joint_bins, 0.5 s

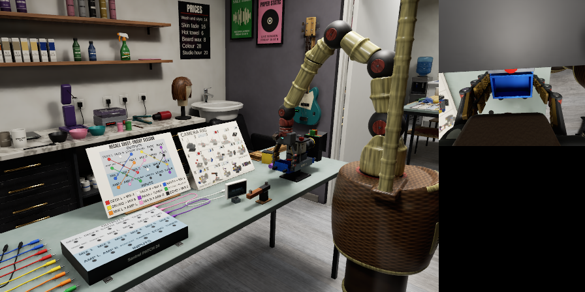R joints 9 9 39 103 1 29 87, 494 -62 88, -1 1 -100, -99 12 1, 89. Torso joints 238. Base. Camera -239 1340 629, 61 -74 -27, -77 -64 -1

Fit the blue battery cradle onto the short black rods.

124 127 128 129 128 127 131 204 128 128 128 128
